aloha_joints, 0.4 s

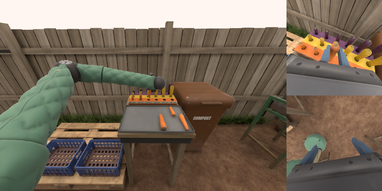R joints 34 126 -26 124 122 -85 14, 426 -606 294, 0 0 -100, 0 -100 0, 110. L joints 106 31 -108 105 -138 88 -77, 906 122 174, 78 37 -51, 43 -90 -1, 25. Torso joints 511. Base. Head 12 27. Camera 148 16 500, 87 19 -46, 21 -98 0
[1.852, 0.548, -1.882, 1.824, -2.410, 1.542, -1.349, 0.23, 0.600, 2.201, -0.452, 2.158, 2.125, -1.478, 0.237, 1.00, 0.511, 0.000, 0.000, 0.000, 0.213, 0.473]

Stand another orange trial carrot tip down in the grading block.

[1.847, 0.546, -1.917, 1.833, -2.522, 1.564, -1.289, 0.19, 0.600, 2.201, -0.452, 2.158, 2.124, -1.477, 0.237, 1.00, 0.511, 0.000, 0.000, 0.000, 0.212, 0.473]
